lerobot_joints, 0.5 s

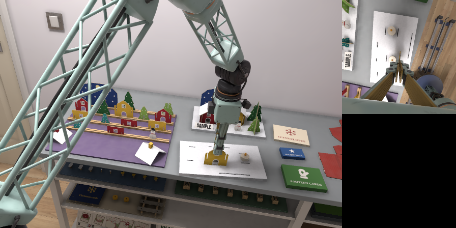R joints 37 37 103 0 39 45, 639 -461 100, 0 0 -100, -99 -14 0, 1. Torso joints 56. Camera -255 -398 857, 81 12 -57, 18 -98 5
{"j1.pos": 37.0, "j2.pos": 37.4, "j3.pos": 103.2, "j4.pos": -0.4, "j5.pos": 39.4, "j6.pos": 45.2, "grip.pos": 1, "t1.pos": 56.0}

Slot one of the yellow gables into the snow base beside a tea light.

{"j1.pos": 37.0, "j2.pos": 37.5, "j3.pos": 103.3, "j4.pos": -0.4, "j5.pos": 39.3, "j6.pos": 45.2, "grip.pos": 9, "t1.pos": 55.8}
